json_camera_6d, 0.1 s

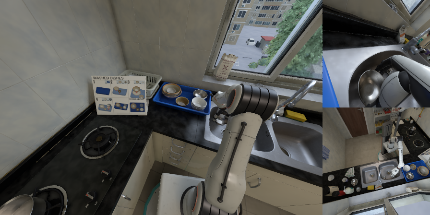R 519 96 924, 0 71 71, 99 -12 12, 115, tips 21 -1 177, 34 135 178, 9 134 178, -14 57 86, -29 57 78. Base. Camera 1480, 0 -70 -71
{"arm": {"position": [0.519, 0.096, 0.924], "rotation": [-0.169, -0.696, 0.698, 0.986, -0.117, 0.122], "gripper": 0.115, "thumb": [0.021, -0.001, 0.177], "index": [0.034, 0.135, 0.178], "middle": [0.009, 0.134, 0.178], "ring": [-0.014, 0.057, 0.086], "little": [-0.029, 0.057, 0.078]}, "base": [0.000, 0.000, 0.000]}

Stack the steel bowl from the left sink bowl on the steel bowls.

{"arm": {"position": [0.519, 0.060, 0.888], "rotation": [-0.170, -0.694, 0.699, 0.985, -0.116, 0.124], "gripper": 0.100, "thumb": [0.021, 0.013, 0.179], "index": [0.033, 0.127, 0.179], "middle": [0.009, 0.126, 0.178], "ring": [-0.014, 0.058, 0.082], "little": [-0.030, 0.058, 0.075]}, "base": [0.000, 0.000, 0.000]}
